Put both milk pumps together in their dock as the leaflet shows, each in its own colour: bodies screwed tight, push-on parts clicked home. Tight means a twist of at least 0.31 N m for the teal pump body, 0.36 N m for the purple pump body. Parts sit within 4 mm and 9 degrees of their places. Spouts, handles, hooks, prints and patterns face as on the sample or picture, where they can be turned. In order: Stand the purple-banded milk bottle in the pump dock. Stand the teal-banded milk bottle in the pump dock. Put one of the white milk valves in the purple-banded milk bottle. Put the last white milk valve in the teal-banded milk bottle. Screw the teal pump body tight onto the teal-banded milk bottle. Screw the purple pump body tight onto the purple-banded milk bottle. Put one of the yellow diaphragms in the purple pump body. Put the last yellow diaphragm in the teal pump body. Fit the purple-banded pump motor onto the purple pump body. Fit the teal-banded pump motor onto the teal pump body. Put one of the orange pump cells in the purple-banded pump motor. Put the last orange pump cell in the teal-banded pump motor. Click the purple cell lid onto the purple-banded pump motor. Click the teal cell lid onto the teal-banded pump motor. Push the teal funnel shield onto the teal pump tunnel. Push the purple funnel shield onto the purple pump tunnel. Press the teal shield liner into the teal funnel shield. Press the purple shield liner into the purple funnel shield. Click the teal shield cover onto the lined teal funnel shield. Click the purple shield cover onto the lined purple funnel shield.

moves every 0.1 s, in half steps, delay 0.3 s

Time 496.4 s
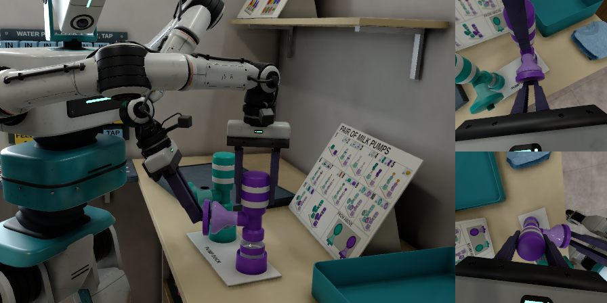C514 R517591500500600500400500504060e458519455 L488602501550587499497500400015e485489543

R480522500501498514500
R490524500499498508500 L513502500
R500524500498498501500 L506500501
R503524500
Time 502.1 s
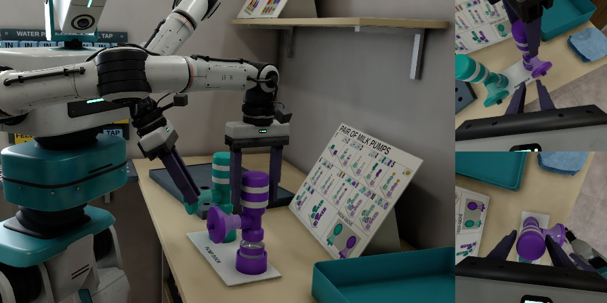C514 R517591499500600500408500460078e458520453 L485591501550587499497500400029e482483549

R499418496500500500503e490458510 L514448453500500500530
R495412484e487458503 L513448452
R490422462e482464481 L512456460
R483442437e477472454 L508470471
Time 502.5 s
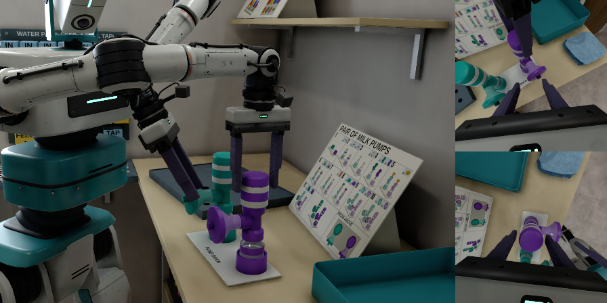C514 R517581499500600500408500460078e457515454 L486584495550587499497500400069e482482549

R480462422e473480440 L505484483
R478476420e472488438 L502494493
R483486432e475494449
R487492451e483496465
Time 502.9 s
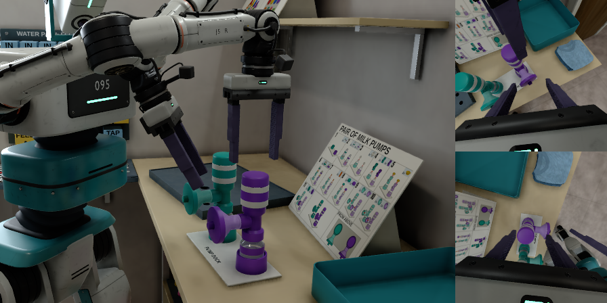C514 R515564491501600500408500460081e453507450 L489575486549587499497500400080e481482549

R493496472 L500500500
R497498490
hold
hold
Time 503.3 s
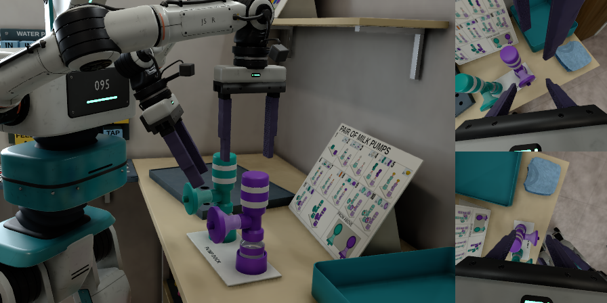C514 R511560477501600500408501460081e447505438 L489574485550587499497500400080e480481549

R500502500
hold
hold
R500500500
hold
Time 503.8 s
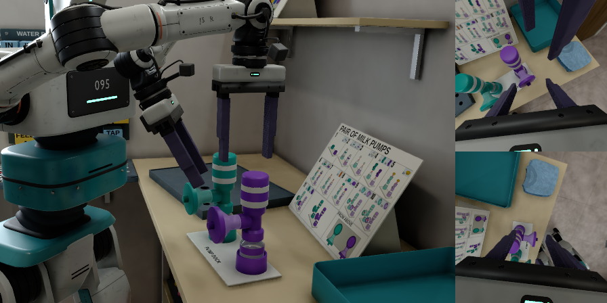C514 R510560475500600500408500460081e446505438 L489574485550587499497500400080e480481549

hold
hold
hold
hold
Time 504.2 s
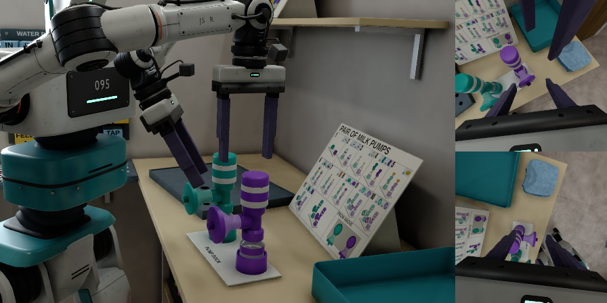C514 R510560475500600500408500460081e446505437 L489574485550587499497500400080e480481549

hold
hold
hold
hold
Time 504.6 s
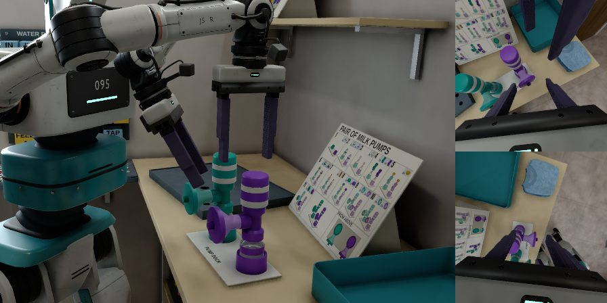C514 R510560475500600500408500460081e446505437 L489574485550587499497500400080e480481549

done
